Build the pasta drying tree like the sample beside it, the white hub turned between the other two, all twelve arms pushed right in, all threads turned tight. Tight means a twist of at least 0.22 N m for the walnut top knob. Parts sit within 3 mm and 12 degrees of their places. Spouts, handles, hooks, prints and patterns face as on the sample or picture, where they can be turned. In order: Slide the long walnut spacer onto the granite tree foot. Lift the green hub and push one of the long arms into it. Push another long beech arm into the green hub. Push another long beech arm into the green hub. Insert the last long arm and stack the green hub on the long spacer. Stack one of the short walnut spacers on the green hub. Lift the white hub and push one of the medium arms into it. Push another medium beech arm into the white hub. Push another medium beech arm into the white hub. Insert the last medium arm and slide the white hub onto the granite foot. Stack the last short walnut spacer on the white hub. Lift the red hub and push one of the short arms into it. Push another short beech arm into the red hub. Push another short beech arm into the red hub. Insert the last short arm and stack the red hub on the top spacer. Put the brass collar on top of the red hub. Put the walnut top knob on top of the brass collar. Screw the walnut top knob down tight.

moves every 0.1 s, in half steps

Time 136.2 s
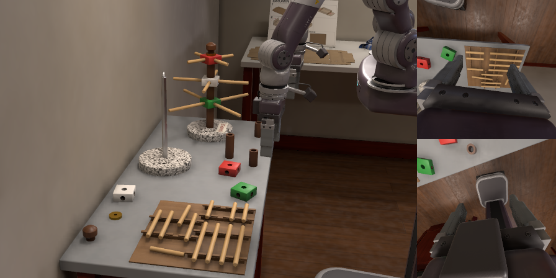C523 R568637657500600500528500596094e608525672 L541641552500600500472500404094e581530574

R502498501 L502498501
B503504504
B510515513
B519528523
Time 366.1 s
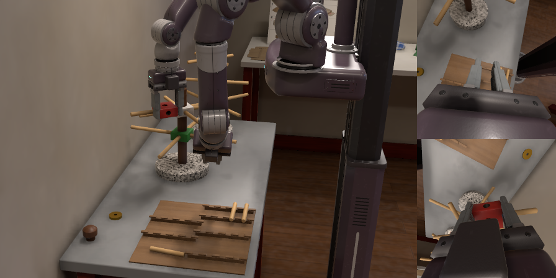C523 R473637601500600500407500464057e515533630 L507661572501573569600505493023e509546536

R502496501502560501500 L571618485503514492500
R502498501500532500500 L564616488503512492500
L554608489501510494500
R502498504500502500500 L535580493499506497500
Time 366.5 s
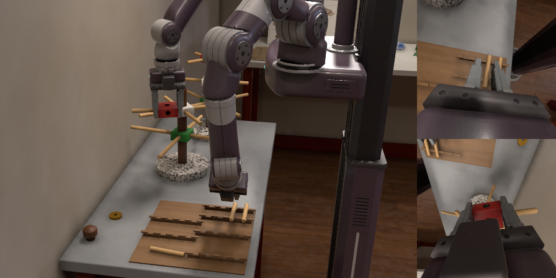C523 R473637601500600500401500484057e515533630 L519685570510570571599501486023e512573528

L518548497498504499500
L507522500
hold
L502500501
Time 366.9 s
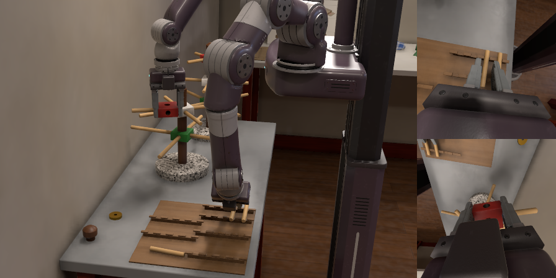C523 R473637601500600501401500484057e515533630 L521689569511570570599501484023e513579527

hold
R503498499500506500500 L502500501
R502498501500528500500 L502506501498500499500
R502498501499552502500 L502516501
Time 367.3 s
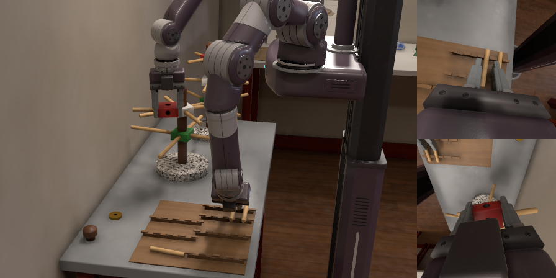C523 R473637601500600501400500498057e515533630 L521691569511571570599500484023e513580527

R503498502499576502500 L502526501
R503498502500592500500 L502530501
R503498502500598500500 L500524500
R502498501500598500500 L502514501500500500476
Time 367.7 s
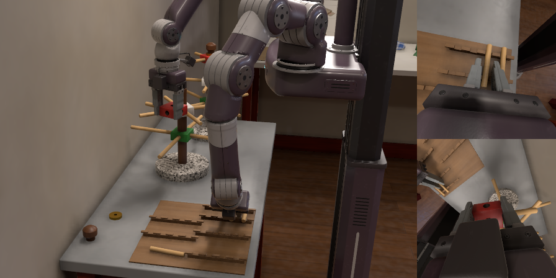C523 R473637601500600500421500562057e515533630 L520696569511570570599500484021e513586528

R502496501500600500500 L502506501
R502498504500596500500
R503498502500582500500
R502498501500562500500
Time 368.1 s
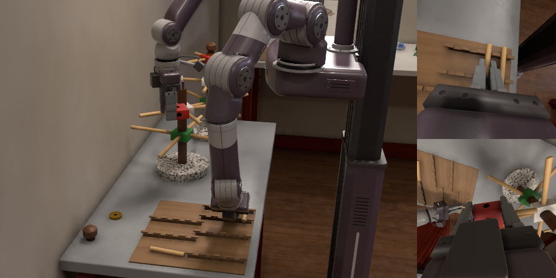C523 R473637601500600500475500597057e515533630 L521697569511570570599500484010e513587528

R502498501500532500500
R502498501500510500500
hold
hold
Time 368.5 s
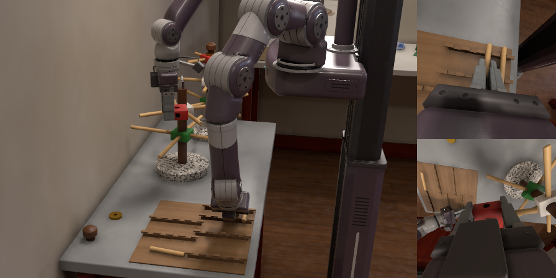C523 R473637601500600500484500599057e515533630 L521697569511570570599500484010e513587528

L502486501
L500468500
L493440503499498502500
L483418504501496503500
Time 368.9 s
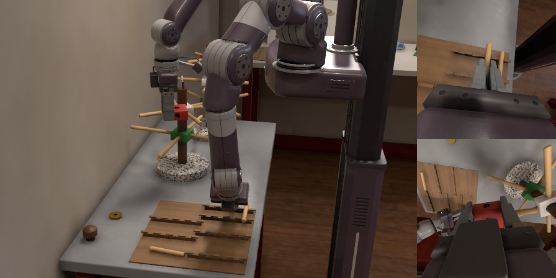C523 R473637601500600500484500599057e515533630 L519688569510571569599501486010e513580528

L462402505501490506500
L440396505502486508500
L429396505504484509500
L424396505504482509500
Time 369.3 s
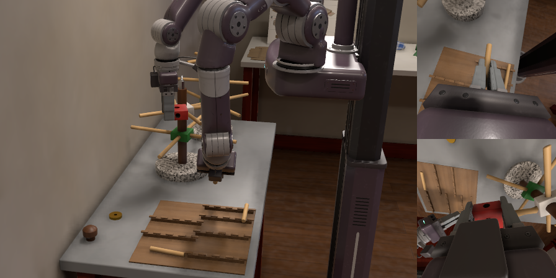C523 R473637601500600500484500599057e515533630 L506666570499572570600506495010e510558531

L424394505504482509500
L427394504505482510500
L429396505505482510500
L432404512504482509500
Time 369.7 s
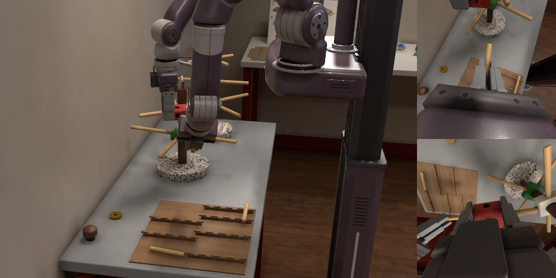C523 R473637601500600500484500599057e515533630 L490645570485570570599513509010e510539538

L447430526502488508500
L466456540501494506500
L483478539502496504500
L493492531
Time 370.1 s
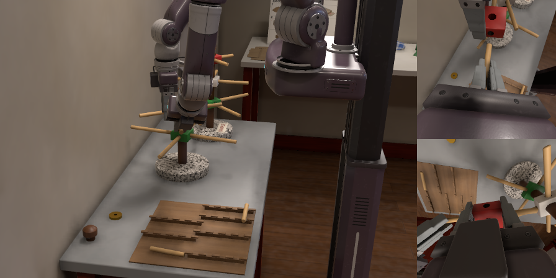C523 R473637601500600500484500599057e515533630 L484637577479569569598516514010e510530546

L499496516
L501498506500500500500
L503498502
hold
L502496504
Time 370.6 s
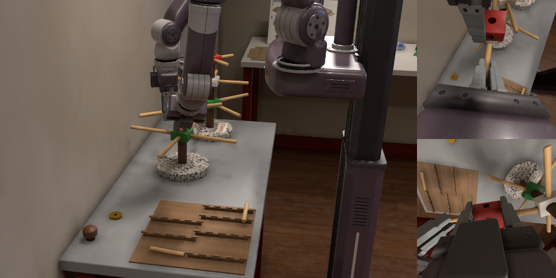C523 R473637601500600500484500599057e515533630 L483637579479569569598515514010e510530547

L502494513
L501492522
L501494522
L500496519502498501500
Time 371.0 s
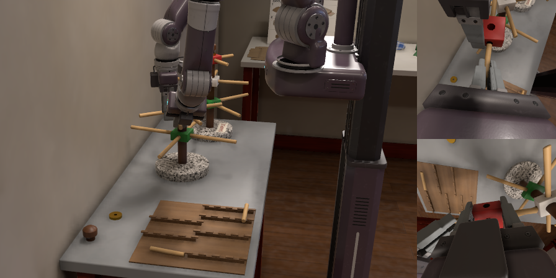C523 R473637601500600500484500599057e515533630 L483636582479569569598515514010e509529550

L502500523506494501500
L502504527509492501500
L504502521506494501500
L503500514
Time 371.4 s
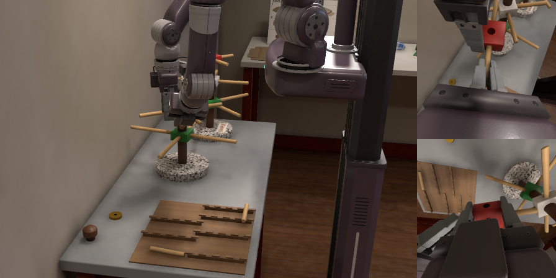C523 R473637602501600501483499599057e515533630 L483637585475566571597516519010e509530551

hold
hold
L502498513
L500498519
L500498523
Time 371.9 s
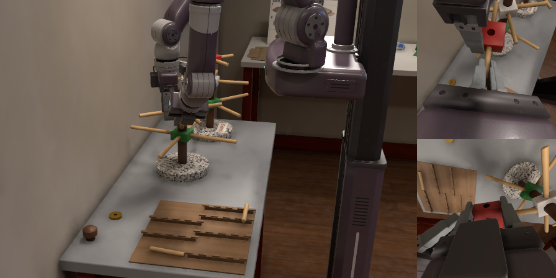C523 R473637602500600501483499599057e515533630 L483637586475567570597516519010e509530552

L499498525
L499498528
L499498528
R504496490497504501500 L500498523
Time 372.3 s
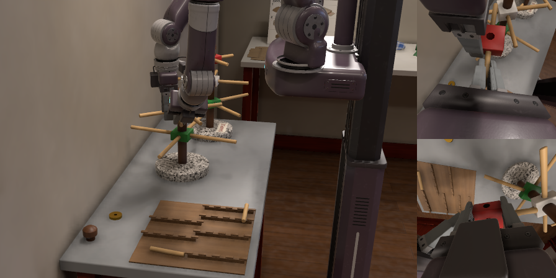C523 R473637603501600502482498598057e515533630 L482637589476567570597516519010e509530554

L498498518504502500500
R504496486 L500496504500506500500
L499496494497508501523
L500496496498506499500
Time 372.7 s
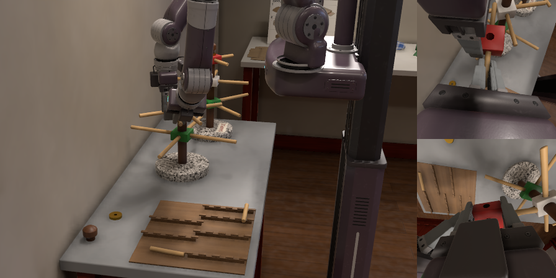C523 R473637602500600502484499599057e515533630 L482636588478569569597516516011e508529554

hold
hold
L504496500
L505490496
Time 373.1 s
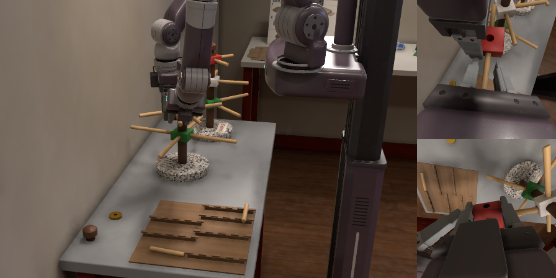C523 R473637601500600500485500599057e515533630 L482636588479569570598515514033e508528554

L507478488
L513458475
L517442466
L517446468
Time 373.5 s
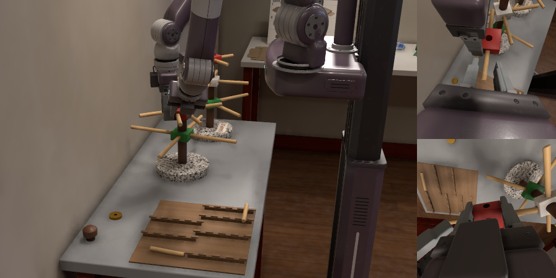C523 R473637601500600500485500599057e515533630 L484628583479569569598515514033e514522552

L514460478
L507478488
hold
hold
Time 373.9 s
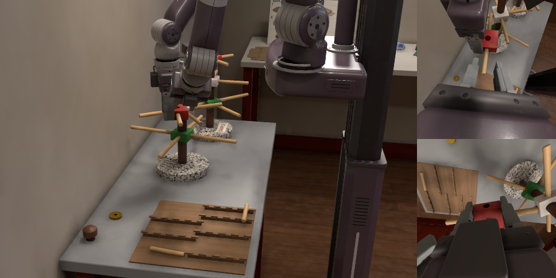C523 R473637601500600500485500599057e515533630 L486623579479569569598515514033e517517551

L501498503497500501500
hold
hold
hold
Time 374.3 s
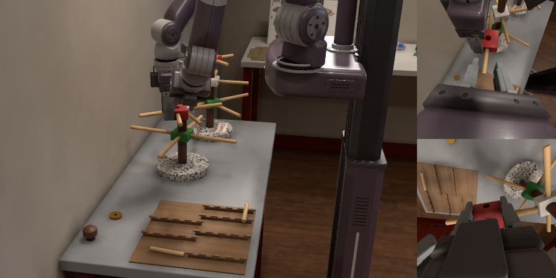C523 R473637601500600500485500599057e515533630 L485623579479570569598515514033e517517552

R503498502500504500500 L506500501
R502498501500524500500 L520512498501504498500
R502498501500550500500 L537530493500508496490
R502498501500574500500 L559558485499512494500
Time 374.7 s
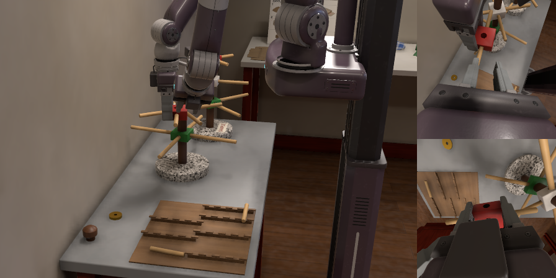C523 R473637601500600500503500600057e515533630 L489626578482570570598514511023e516520549

R503498502500590500500 L575584481500514493500
R503498502502598501500 L580600481498516492500
R502498501502600501500 L577608482498514492500
R502496501500598500500 L574612482498514492500
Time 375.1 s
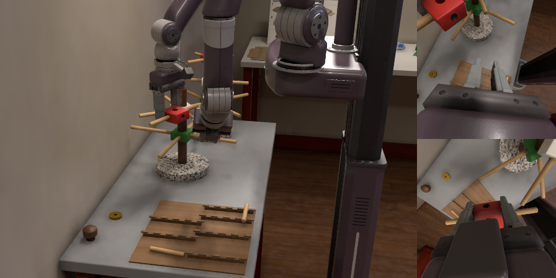C523 R473637601500600501568499574057e515533630 L505647574493570571600509501023e514537537

R503496502499596502500 L572614483497514493500
R503498502499582502500 L571614485495514492500
R503498502500564500500 L569612484495514492500
R502498504500536500500 L565608482497514493500
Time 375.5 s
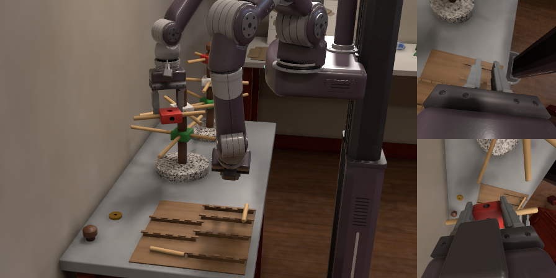C523 R473637601500600500598500521057e516533630 L520671570504570571600504491023e515561527

R502498501500512500500 L560602483497512493500
R502498501 L541578490496508495500
R503498502500500500500 L522548495
L510522499496502500500
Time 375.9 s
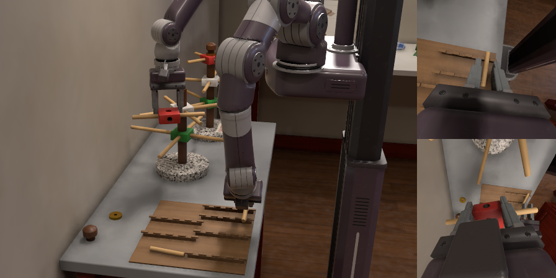C523 R473637601500600500599500516057e515533630 L528688568510570571599501485023e519578523

hold
hold
hold
hold
hold
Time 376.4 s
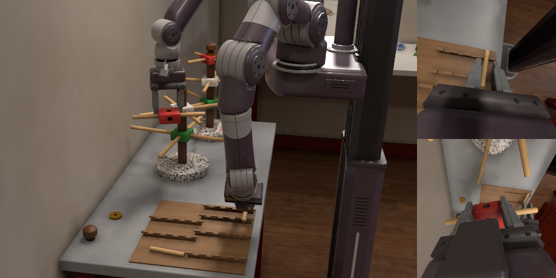C523 R473637601500600500599500516057e516533630 L529689568511571570599500484023e519579523

L502506501
L502516501
L501528503
L501534503
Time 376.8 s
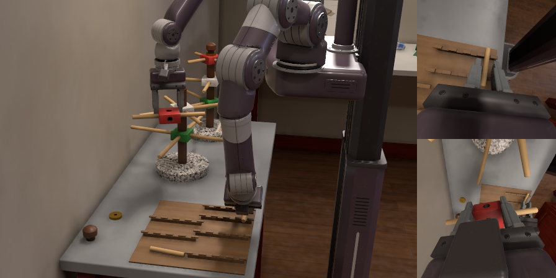C523 R473637601500600500599500516057e516533630 L529692568511571570599500484023e519583524

L502526501
L501516498
L502506501
hold
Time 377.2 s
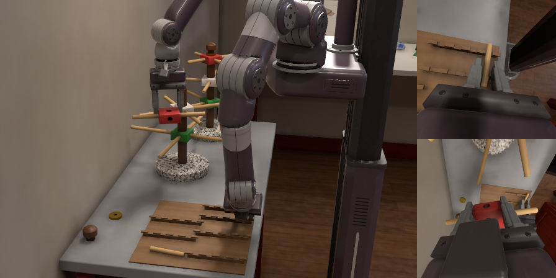C523 R473637601500600500599500516057e516533630 L529696568511571570599500484023e520587524

L502502501500500500476
hold
hold
L502500501498500499500
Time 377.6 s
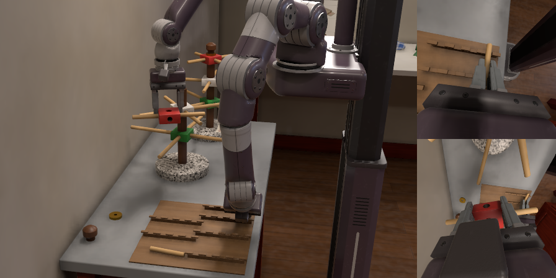C523 R473637601500600500599500516057e515533630 L529697568511570570599500484011e520587524

hold
hold
L502484501
L500464500
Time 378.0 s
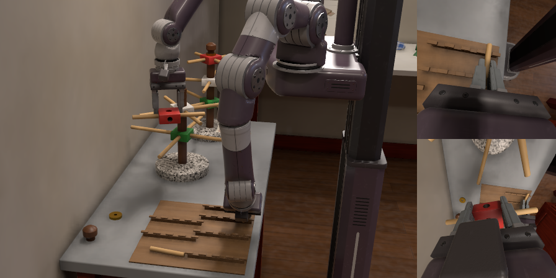C523 R473637601500600500599500516057e515533630 L529696568511571570599500484010e519586524

L488436500501498503500
L471414498501494506500
L443402498501490510500
L419398497501486517500
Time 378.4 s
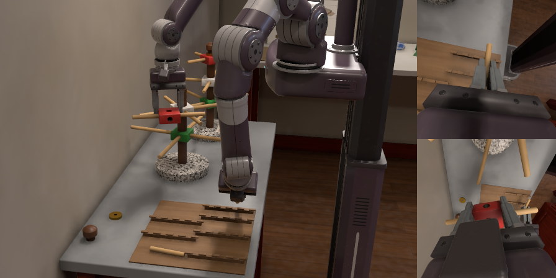C523 R473637601500600500599500516057e515533630 L522679567505572569599504488010e517568525

L406398496502484520500
L403398494502482520500
L401396493502480520500
L402396491504480521500
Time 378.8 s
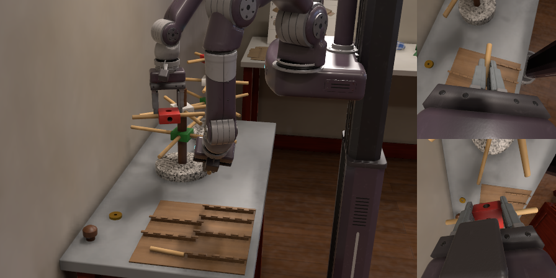C523 R473637601500600500599500516057e516533630 L501658565487572568599517501010e514547532

L403398494504482521500
L407404499502484520500
L427426516501488514500
L453452534501492510500
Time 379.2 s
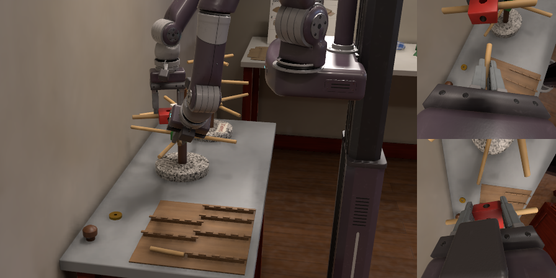C523 R473637601500600500599500516057e516533630 L482639565471569566595529512010e514533540

L474476538
L490490531
L498496518
hold
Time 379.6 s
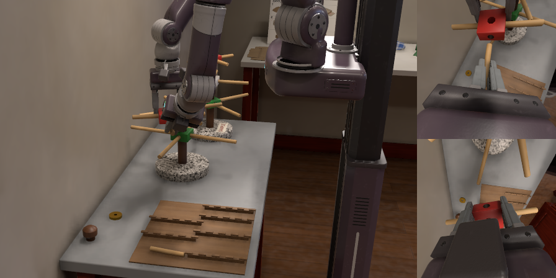C523 R473637601500600500599500516057e516533630 L478636571468568565594531513010e513530545

hold
hold
L502496513502498501500
L502496523504496500500
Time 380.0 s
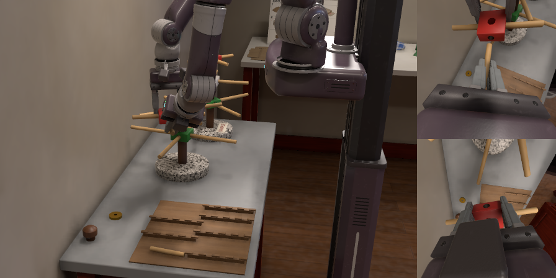C523 R473637601500600500599500516057e516533630 L478636572467568566594531514010e513530545

L502498523
L502498520502500501500
L498500522503502502500
L497504524508502503500
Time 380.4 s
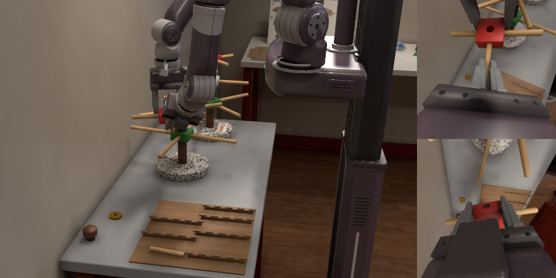C523 R473637601500600501599500516057e515533630 L478636576467566567594531515010e512531547

L499504521
hold
R503496495497500501500
hold
hold
